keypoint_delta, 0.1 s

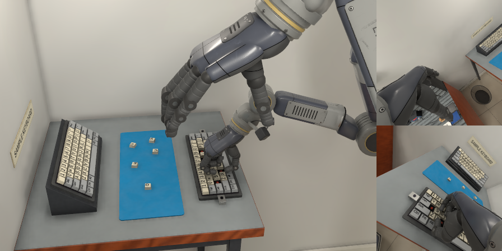R 86 726 942, 6 100 1, -98 6 -16, 10, tips 18 29 107, 18 65 108, 6 43 74, -10 40 63, -21 39 59. L 39 275 469, 0 100 0, 100 0 1, 96, tips 15 12 123, 21 -106 124, 4 -106 125, -13 -107 122, -28 -104 102. Base. Camera 750, 0 52 85, 100 0 0

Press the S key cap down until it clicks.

R507506502507500502499501500t500500500i500500500m500501500r500500502l501500501 L501500500 B500500500
